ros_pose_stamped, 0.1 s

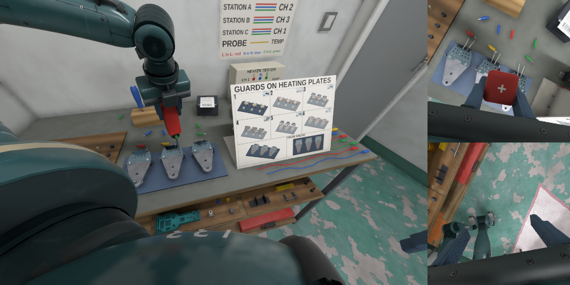R 346 -319 110, 0 0 -100, 0 -100 0, 110. L 357 334 223, 22 31 -92, 83 -55 2, 42. Base. Head 29 43. Camera 102 41 447, 64 36 -68, 49 -87 0
right_pose: {position: {x: 0.3463, y: -0.3194, z: 0.1098}, orientation: {x: 1.000, y: -0.001, z: 0.001, w: 0.000}}
right_gripper: {position: 0.1100}
left_pose: {position: {x: 0.3575, y: 0.3338, z: 0.2235}, orientation: {x: -0.863, y: -0.466, z: -0.175, w: 0.084}}
left_gripper: {position: 0.0418}
base: {forward: 0.0000, left: 0.0000, turn_left: 0.000}
head: {pan: 0.513, tilt: 0.751}

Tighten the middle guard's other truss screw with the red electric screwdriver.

right_pose: {position: {x: 0.3459, y: -0.3196, z: 0.1093}, orientation: {x: 1.000, y: -0.001, z: 0.001, w: 0.000}}
left_pose: {position: {x: 0.3570, y: 0.3335, z: 0.2258}, orientation: {x: -0.863, y: -0.466, z: -0.174, w: 0.085}}
left_gripper: {position: 0.0301}
